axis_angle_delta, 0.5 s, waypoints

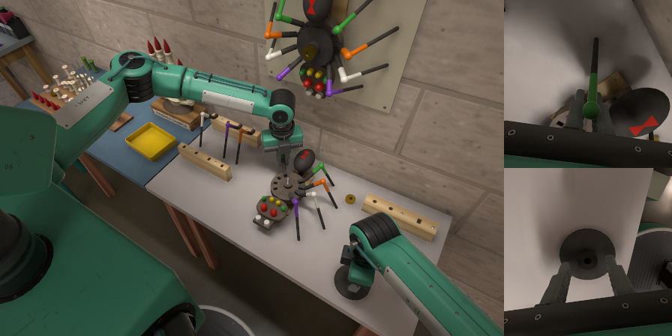R 441 -319 43, 0 0 -100, -97 -25 0, 48. L 641 1 79, -1 -2 -100, 67 -75 0, 11. Base. Camera 103 -323 801, 50 41 -76, 56 -82 -8

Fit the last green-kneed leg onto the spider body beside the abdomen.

right position: 0.0 0.1 0.1; rotation: -0.93 -0.35 0.10 0.4
left position: 0.0 0.0 -0.8; rotation: 0.67 -0.73 0.11 0.2; gripper: 0.0
base: 0.0 0.0 0.0
